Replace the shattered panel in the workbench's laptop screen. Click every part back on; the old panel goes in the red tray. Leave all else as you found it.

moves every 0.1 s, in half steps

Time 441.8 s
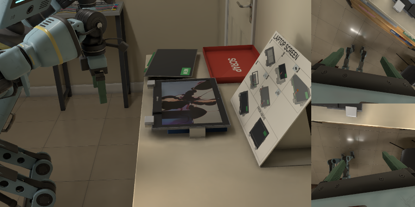C528 R453625508501600500529500404110e392592466 L434615613499600500529500404110e398581678

hold
B502498497
B508493491
B516486482
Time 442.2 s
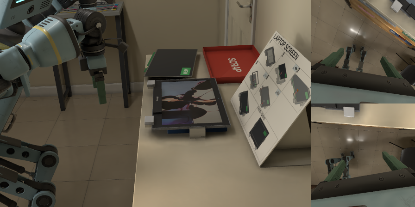C528 R453624505501600500527499404110e392592464 L436615611500600500528500404110e401581676

B524478473
B529472465
B533468460
B536466457
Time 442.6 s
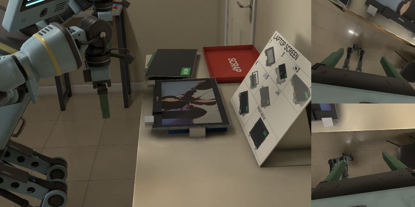C528 R459625483501600500516500401110e394592451 L454615590500600500517500401110e423581661

B537465456
B535466458
B532469461
B528473466
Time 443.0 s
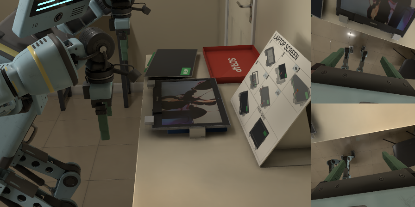C528 R463625457501600500504500400110e394592433 L471615564499600500504500400110e450581638

B523479473
B516486481
B508493490
hold
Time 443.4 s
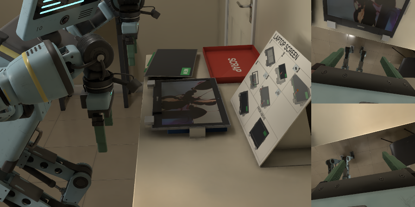C528 R464625447500600500499500400110e393592425 L477615553499600500500500400110e462581625

hold
hold
hold
hold
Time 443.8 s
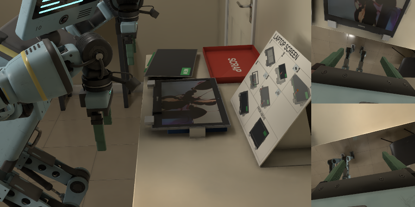C528 R463625448501600500499500400110e393592425 L477615554499600500500500400110e462581626

hold
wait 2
R500502500 L500502500
Re500496498 Le502496502
Re500492496 Le502490504
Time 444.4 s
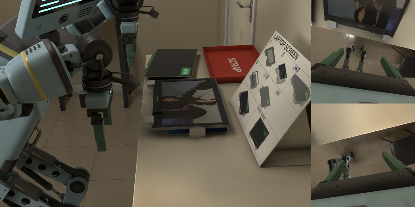C528 R463625448501600500499500400110e393592425 L477615554500600500500500400110e462581626

Re498488496 Le502488504
R500504500e498488496 Le502488504
Re498486494 L502502500e502484506
Re498484494 Le502480506
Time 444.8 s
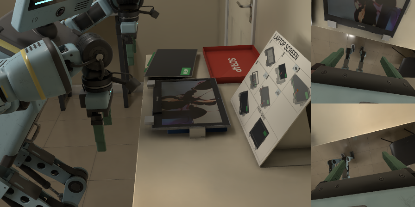C528 R463625448501600500499500400110e392589424 L477615554499600500500500400110e462578627

Re498482494 Le502480506
Re498482494 Le502480506
Re498480494 Le502478504
Re498480494 Le502478504
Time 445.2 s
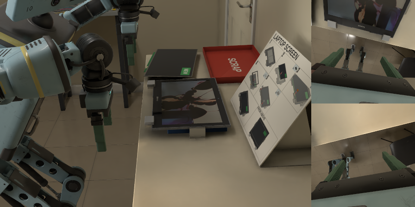C528 R464625448501600500499500400110e392585423 L477615554499600500500500400110e463573628

Re498480494 Le502478504
R498502500e498478494 Le502478504
Re498474496 Le500476504
Re498472496 L500500500e500476502
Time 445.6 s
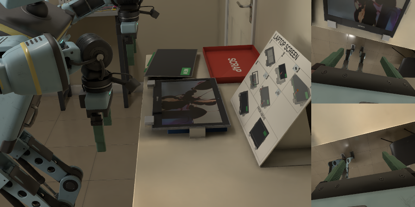C528 R463625448501600500499500400110e391579422 L477615554500600500500500400110e463568629

R500500500e500474498 L500500500e500478502
R500498500e500478498 Le498480502
Re500482500 L500500500
R500498500 L500496500
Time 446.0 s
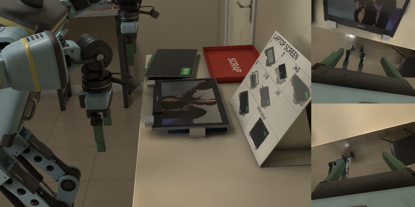C528 R463625448500600500499500400110e391574421 L477615554499600500500500400110e463564629

Re500494500 Le498494500
hold
hold
hold
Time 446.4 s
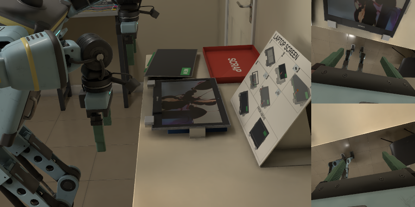C528 R463625448501600500499500400110e391574421 L477615554499600500500500400110e463563629

hold
R476488473489506511460 L505514522500500500460
R453476447477510519460 L511530543500500500460
R445470441475514521460e479456511 L513536551500500500460
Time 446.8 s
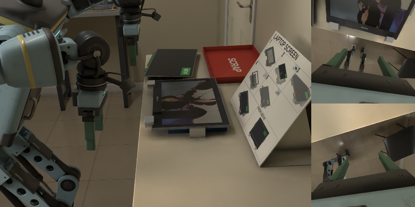C528 R457622441491599490495489401083e389572422 L478619560499600500500500400086e463565633

R441474447477520519462e473430522 L515534549500500500460
R442494463483526513500e467440520 L513534549500500500474
R451520489492528504500e467474510 L513536551
R479546525508522492500 L513534549
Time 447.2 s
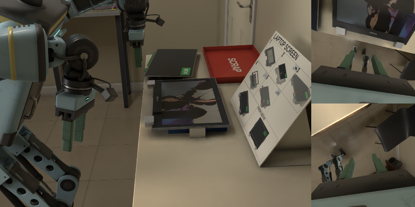C528 R446623436482597484477480405052e383562425 L481627571499600500500500400052e463569644

R507564558519514481500e487548483 L515534549
R525566579527508478500e499560478 L515534549
R531558586531502478500e507554484 L515536549
R535548592531498480500 L515536551500502498500
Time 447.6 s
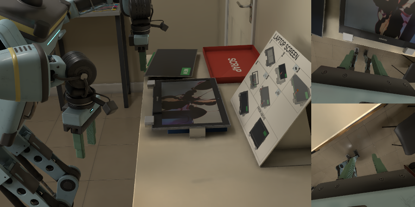C528 R452637452498600505471504404052e382572421 L485635581500600500500500400052e462574653

R540542598531494482500 L513536551
R544534600531490484500 L513534549
R544528600529488486500 L515534549
R541520592521486489500e560638505 L513532545e484514533
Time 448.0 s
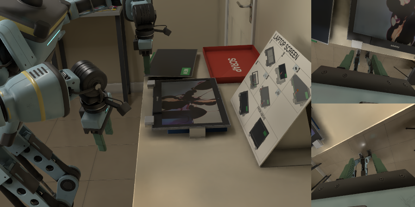C528 R461644474507596526480527406052e390593418 L487643592500600500499500400052e460579663

R541516586516484493500e571632520 L510530541e486510531
R543512584510482495500 L508520532
R547512587504480498500 L505510516
R551510591496480500500
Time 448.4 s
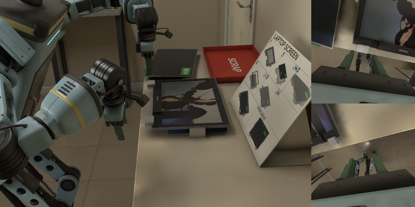C528 R471647492506594532495533406052e409620426 L489647598500600500499500400052e458581667

R553506591486482503500e627546579
R553502589478486505500e627500579
R551500587472490504500e621468579
R547498587468498502500e615450583
